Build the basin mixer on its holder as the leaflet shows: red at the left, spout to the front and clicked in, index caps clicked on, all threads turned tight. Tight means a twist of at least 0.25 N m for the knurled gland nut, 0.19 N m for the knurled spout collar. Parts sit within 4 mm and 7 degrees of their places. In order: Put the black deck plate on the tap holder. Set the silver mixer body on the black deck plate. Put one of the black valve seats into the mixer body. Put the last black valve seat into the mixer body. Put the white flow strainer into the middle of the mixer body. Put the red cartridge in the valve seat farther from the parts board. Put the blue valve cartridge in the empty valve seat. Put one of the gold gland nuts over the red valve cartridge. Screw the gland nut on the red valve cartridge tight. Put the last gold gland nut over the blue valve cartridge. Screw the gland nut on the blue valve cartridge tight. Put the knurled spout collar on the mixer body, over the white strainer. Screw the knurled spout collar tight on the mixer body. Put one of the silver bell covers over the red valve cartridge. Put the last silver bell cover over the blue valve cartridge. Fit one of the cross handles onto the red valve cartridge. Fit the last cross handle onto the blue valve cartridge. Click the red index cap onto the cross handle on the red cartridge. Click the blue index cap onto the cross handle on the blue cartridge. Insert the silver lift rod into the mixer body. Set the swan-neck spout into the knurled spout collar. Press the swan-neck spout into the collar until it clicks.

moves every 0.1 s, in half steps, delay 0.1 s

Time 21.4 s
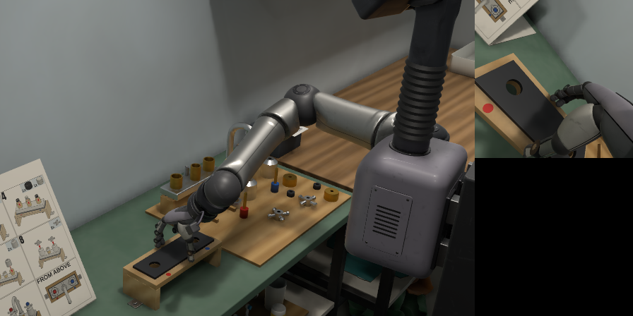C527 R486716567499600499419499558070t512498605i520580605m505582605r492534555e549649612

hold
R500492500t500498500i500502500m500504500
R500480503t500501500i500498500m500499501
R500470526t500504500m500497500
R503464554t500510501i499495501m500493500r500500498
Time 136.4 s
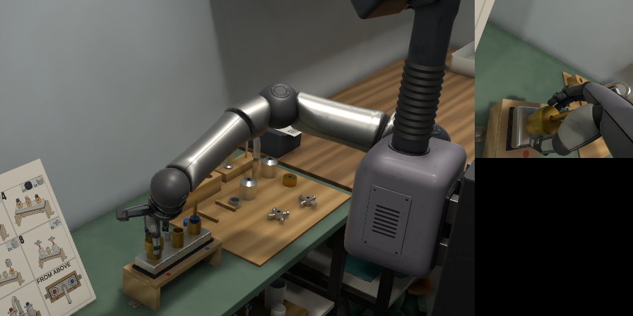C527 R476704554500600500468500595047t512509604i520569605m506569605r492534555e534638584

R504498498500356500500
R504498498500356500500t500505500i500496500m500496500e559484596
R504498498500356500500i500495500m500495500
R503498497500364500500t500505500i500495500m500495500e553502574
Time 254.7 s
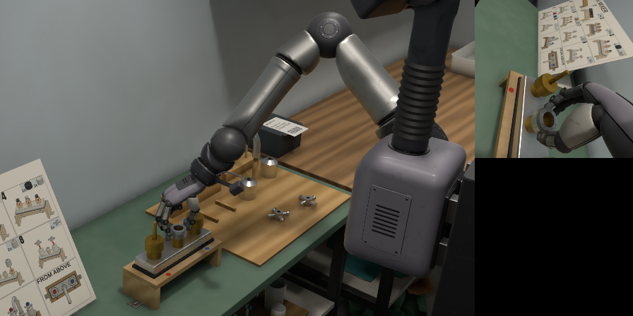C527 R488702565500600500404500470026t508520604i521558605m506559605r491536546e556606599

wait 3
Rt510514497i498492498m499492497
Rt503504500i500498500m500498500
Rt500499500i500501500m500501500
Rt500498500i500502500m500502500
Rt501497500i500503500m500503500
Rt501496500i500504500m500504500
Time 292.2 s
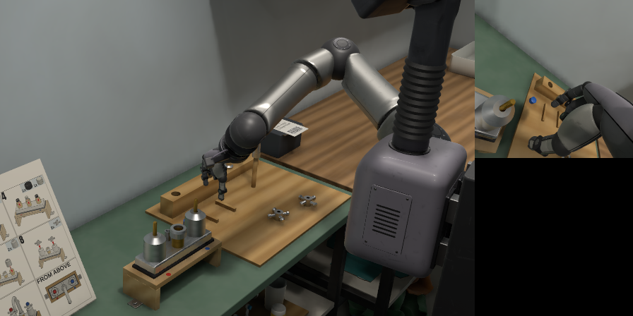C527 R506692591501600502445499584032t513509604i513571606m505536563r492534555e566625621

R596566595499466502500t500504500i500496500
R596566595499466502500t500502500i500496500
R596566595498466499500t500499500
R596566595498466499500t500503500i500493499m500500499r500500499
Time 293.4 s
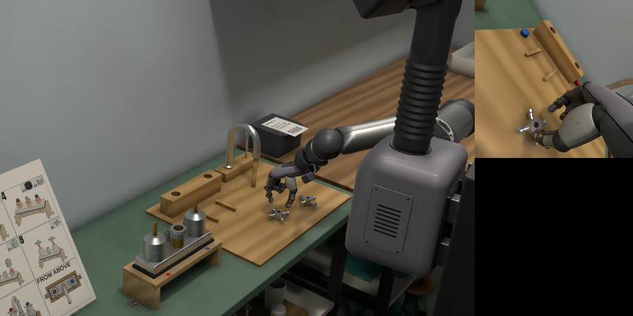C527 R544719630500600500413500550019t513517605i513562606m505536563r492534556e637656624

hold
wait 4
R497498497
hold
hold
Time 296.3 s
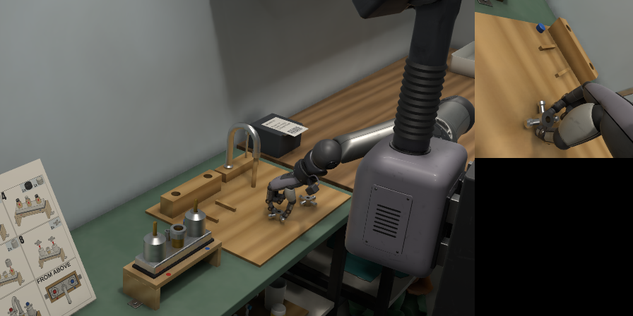C527 R544727631500600500408500539009t513523604i513552605m505537560r492534553e635655625

R479440450500520500500t500505499i500496499r500500498
R464438417500528500500i500495499m500500497r500500498
R453440396500532500500t501506499i501494498r500501498
R458454402502530501500i501493498
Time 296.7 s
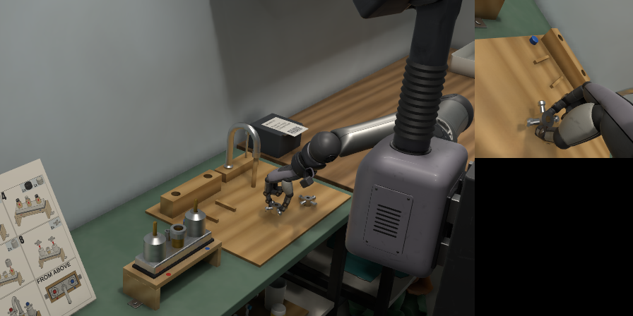C527 R541718623500600500413500548009t513523604i513553606m505537557r492534551e633654626

R471470433t501508498i501492498m500500499
R486486466t501509498i501492498m500500498r500501498
Rt500510497i501491497
Rm500500498r500501498
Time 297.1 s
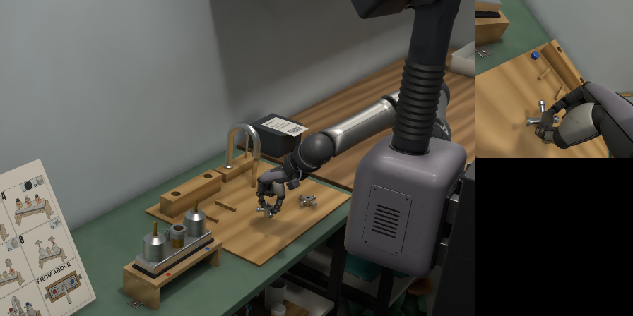C527 R536714613500600501418499558009t513523605i513553606m505537555r491535549e621647631

Rm500501498r500501498
Rt501509498
R489490478498506499500e471492507
R475478449498514499500
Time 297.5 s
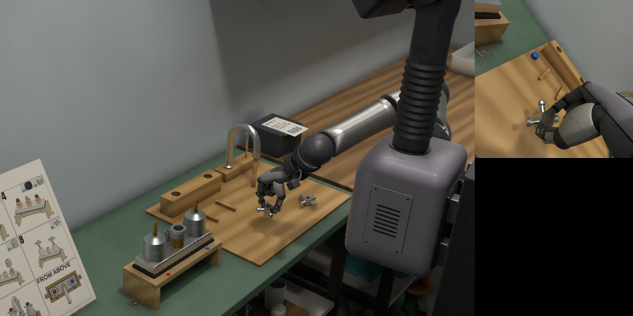C527 R536714613500600501418499558009t513523604i513552605m505538553r491536547e620646632

R472478442498516499500
R477484456
R489492478
hold
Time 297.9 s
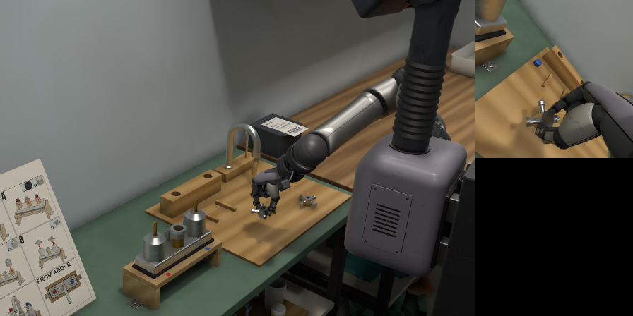C527 R532711606501600500423500563009t513523604i513552605m505538553r491536547e609642634

hold
hold
hold
R488486496500504500500
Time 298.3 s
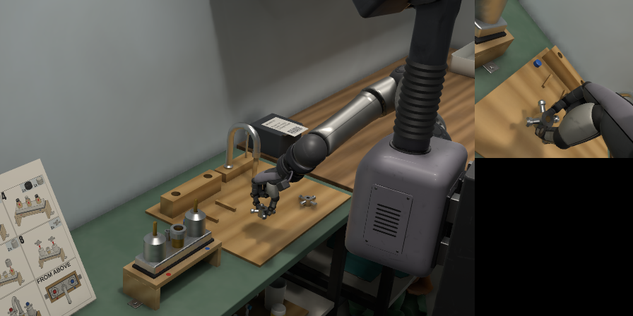C527 R532711606500600500423500564009t513523604i513552605m505538553r491536547e608642634

R472474493500510500500
R442464486502516501500
R411462480503522500500
R386462472501526498500
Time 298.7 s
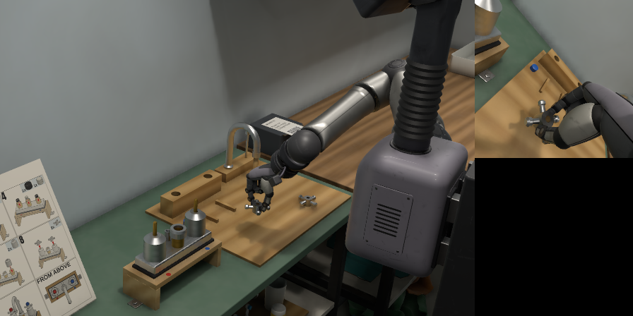C527 R528707605500600500426500568009t513523604i513552605m505538553r491536547e603639634

R374460468500528500500
R368460466500528500500
R370458464500528503500
R369458459500528503500
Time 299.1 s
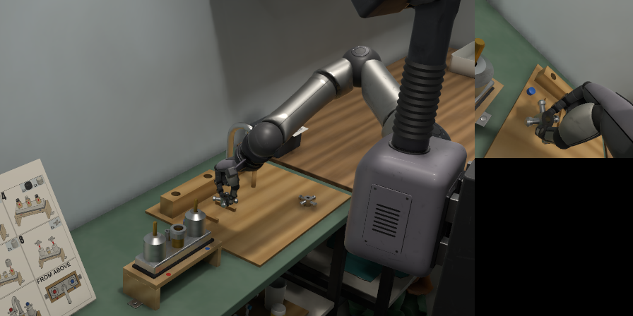C527 R508702601501600500437500578009t513523604i513552605m505538553r491536547e580631629

R372456451500530503500e380492429
R381456437500530500500
R392456423500532500500
R410456404500534500500
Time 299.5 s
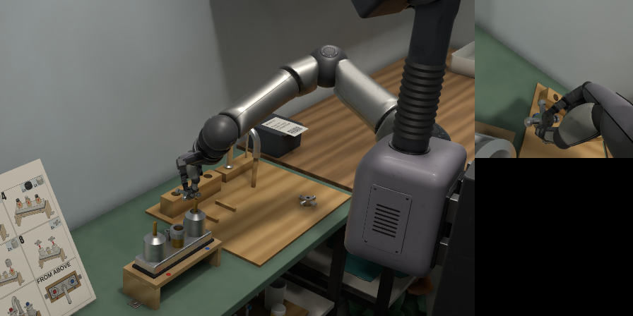C527 R489695594501600500451500587009t513523604i513552605m505538553r491536547e560629619

R431458388502536501500e406498391
R455460374502534501500e420496389
R476464367500532503500e433498392
R490466366499530502500e445488389
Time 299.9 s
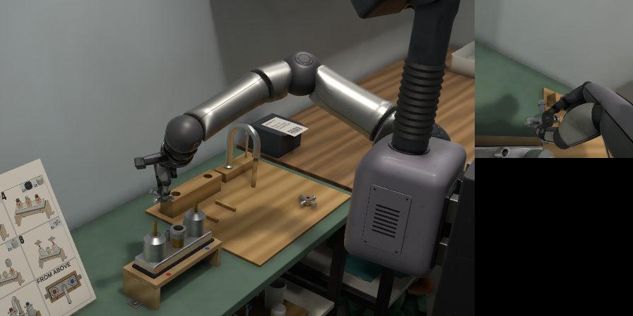C527 R478689577501600500468500595009t513523604i513552605m505538553r491536547e545628602

R498470372499526502500e457484391
R500482395500522500500
R502494422500516500500
R501500454500510500500
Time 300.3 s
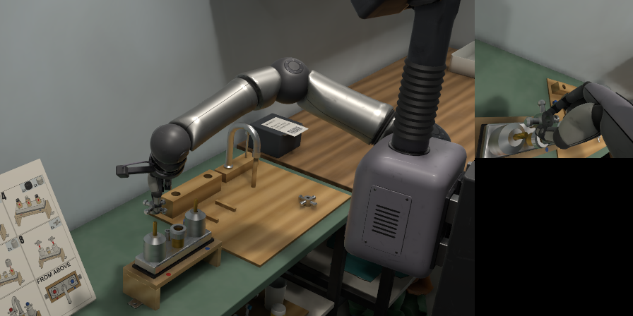C527 R477685558500600500482500598009t513523604i513552605m505538553r491536547e537626586

R502502478
hold
hold
hold
hold
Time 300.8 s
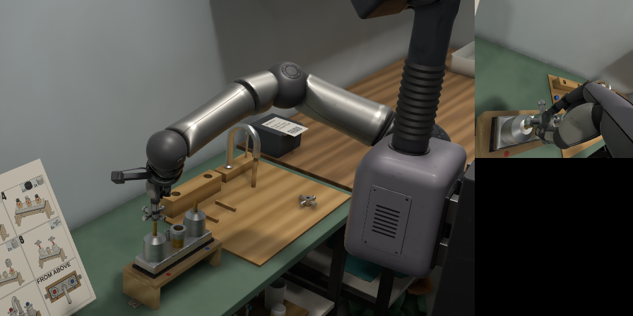C527 R477685554500600500485500599009t513523604i513552605m505538553r491536547e535627580

R501498498
hold
R503498500
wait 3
R504498501
R507500501
R507500501497500500500
R504502501
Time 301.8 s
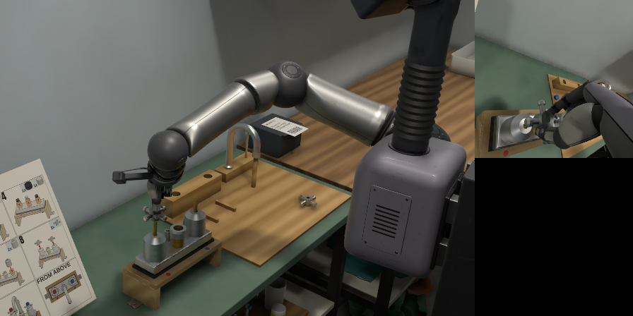C527 R477686554500600500485500599009t513523604i513552605m505538553r491536547e535627581

R503506500
R501512498
R501516498
R501518498
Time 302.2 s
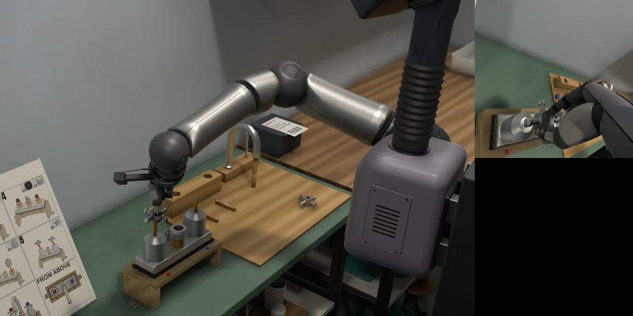C527 R478687554500600499485501599009t513523604i513552605m505538553r491536547e536627582

hold
hold
R501502498
hold
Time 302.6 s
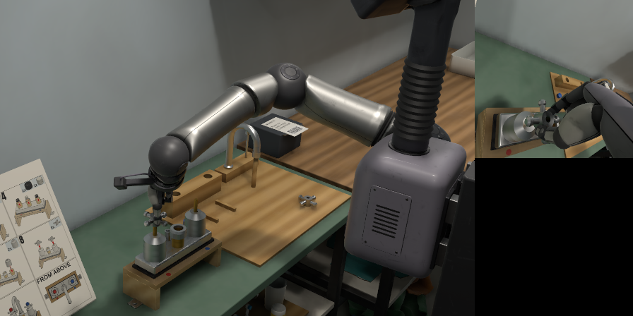C527 R478689554500600499485501599009t513523604i513552605m505538553r491536547e535628581

hold
hold
R501512498
R501526498
R501534498
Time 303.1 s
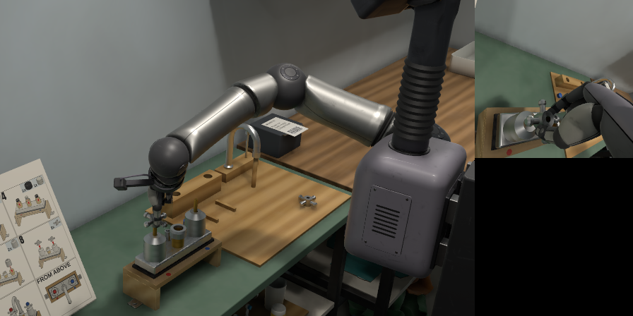C527 R478690554500600499485501599009t513523604i513552605m505538553r491536547e535628581

R501532498
R503522500
Rt500507498i501493498
Rt500502500i500498500
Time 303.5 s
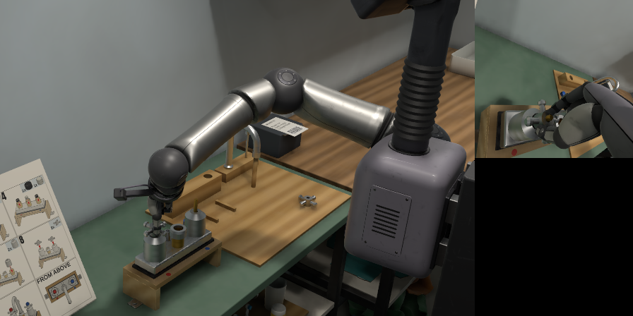C527 R478695554500600499485501599009t513523604i513552605m505538553r491536547e534630581

Rt500499500i500501500
Rt500498500i500502500
Rt500497500i500503500
Rt500496500i500504500
Rt500495500i500506500m500498503r500499504
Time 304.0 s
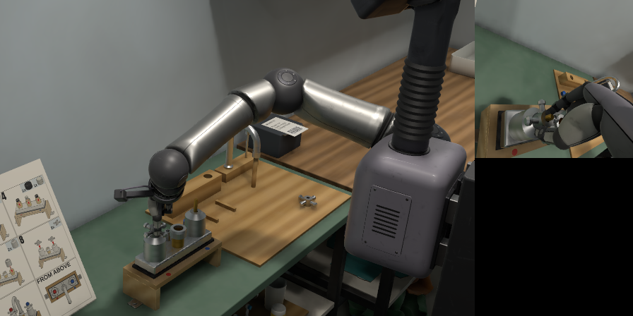C527 R478695554500600499485501599012t513521605i513555606m505538553r491536547e534630581

Rt500497500m500500505r500498505
Rt500499500m500500505r500498506
Rm500500505r500499505
Rm500500504
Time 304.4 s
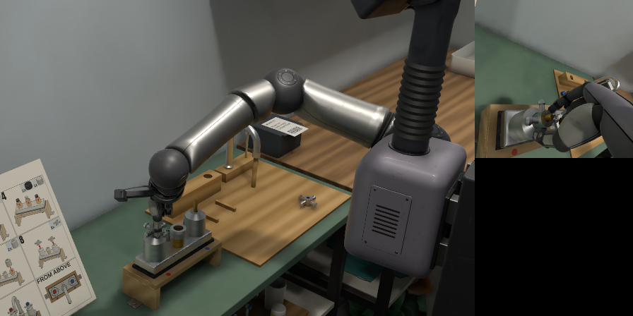C527 R478695554500600499485501599019t513517605i513561606m505537557r492535552e534630581

Rm500499504
Rm500500502
hold
Rm500500501
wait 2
R501478498e500498503
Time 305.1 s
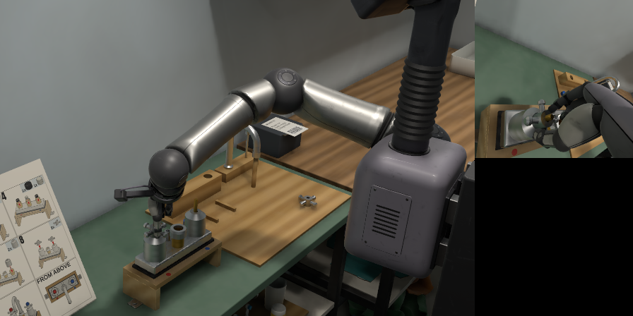C527 R478695554500600499485501599018t513517605i513561606m505536562r492534555e534630581

R504456501500502500500
R516426515e519452515
R534414535503504500500e537420524
R558432562502504501500e554410548
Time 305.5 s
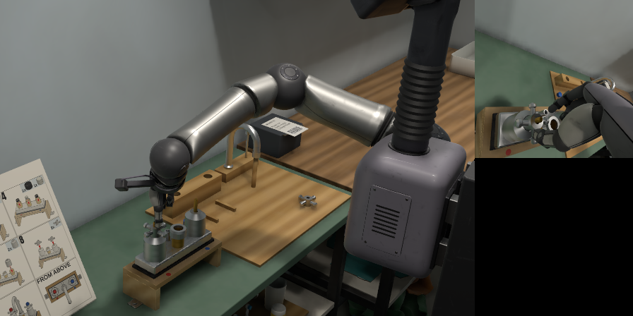C527 R479688555500600499486501599018t513517605i513561606m505536563r492534555e535628582

R580466585500506500500e563428574
R595500599e570452595
R600520606500506497500e572474602
R601530607e576486600
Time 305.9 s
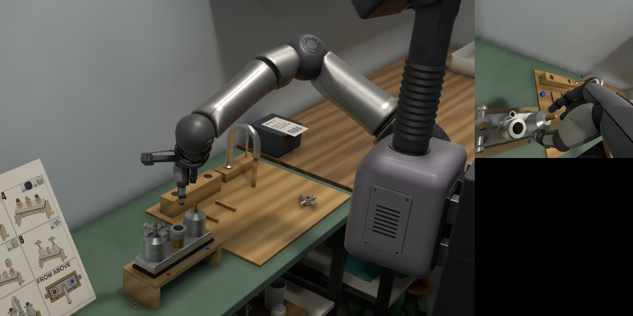C527 R490683568499600499488501599018t513517605i513561606m505536563r492534555e544616592

R602534606501504498500e580494598
R602534606e587500593
R601534604500504500500e593504588
R600534606500504500500e600512583
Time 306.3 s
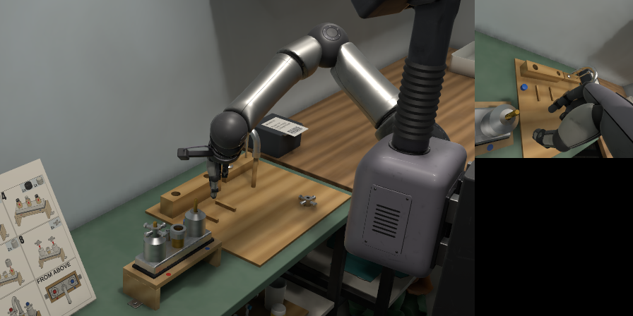C527 R506688585500600499490500599018t513517605i513561606m505536563r492534555e557614608

R600534606501504498500e607518578
R600534606501504498500e615524574
R600536606501504498500e624528566
R598536605501504498500e632538560
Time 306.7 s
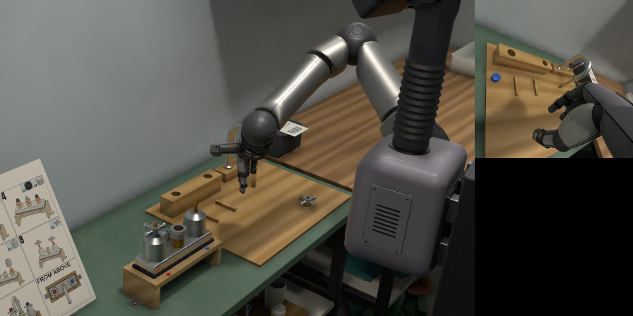C527 R521693602500600500492500600018t513517605i513561606m505536563r492534555e573616621

R598536605501504498500e641550552
R598538605500504500500
R598538605500506500500
R598538605
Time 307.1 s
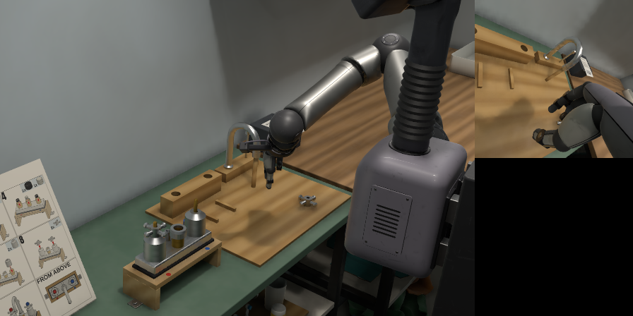C527 R536699620500600499494501600018t513517605i513561606m505536563r492534555e595623630

R596540603503504500500e669634497
R594540604503504500500
R592544602
R587556596501504498500
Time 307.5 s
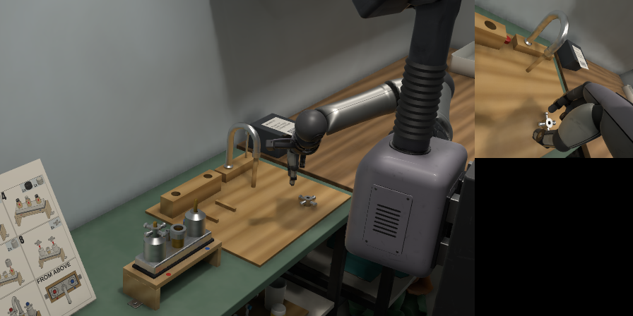C527 R551705636499600500496500600018t513517605i513561606m505536563r492534555e622642631

R579568584501504498500
R559572560
R537566537
R517544517
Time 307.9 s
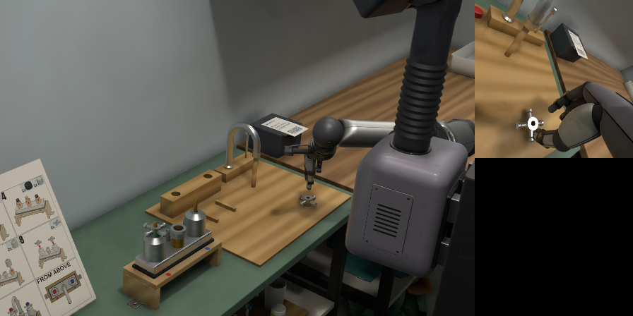C527 R563715649499600499498501600018t513517605i513561606m505536563r492534555e639666620

R505524507
hold
R500502500
hold
